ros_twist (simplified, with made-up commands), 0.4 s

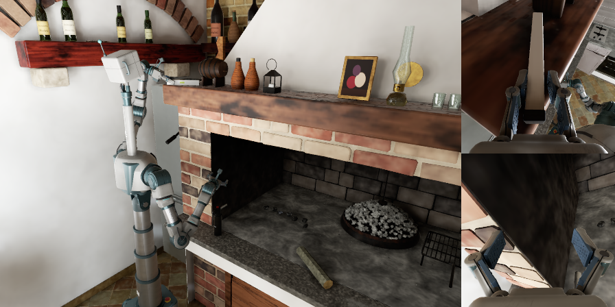R 458 -203 397, 82 57 -7, 51 -78 -37, 96. L 346 119 985, 58 -69 -43, -77 -64 0, 29. Base. Camera -681 -1623 1177, 62 72 -32, 76 -65 0

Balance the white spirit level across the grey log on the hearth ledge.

right_twist: {linear: {x: 0.000, y: 0.000, z: 0.000}, angular: {x: 0.00, y: 0.00, z: 0.00}}
right_gripper: {position: 0.096}
left_twist: {linear: {x: -0.003, y: 0.003, z: 0.008}, angular: {x: -0.02, y: -0.01, z: -0.01}}
left_gripper: {position: 0.000}
cmd_vel: {linear: {x: 0.000, y: 0.000}, angular: {z: 0.000}}
